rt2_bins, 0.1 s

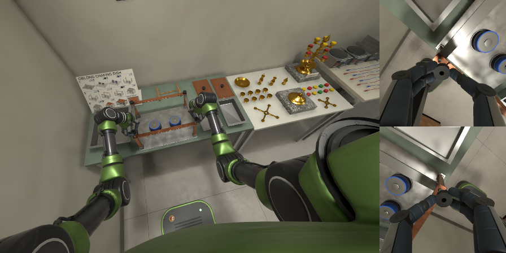R 626 -197 238, -2 -5 -100, -80 -60 4, 20, tips 0 -19 145, 12 18 147, -12 18 146. L 627 200 242, 0 0 -100, 60 -80 0, 19, tips 0 19 145, 12 -17 146, -12 -18 146. Base. Camera 98 -16 1026, 51 -13 -85, -25 -97 0

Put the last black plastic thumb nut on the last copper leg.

0 128 128 128 128 128 128 244 128 128 128 128 128 128 128 128 128 128 128 128 128 128 128 246 128 128 128 128 128 128 128 128 128 128 128 128
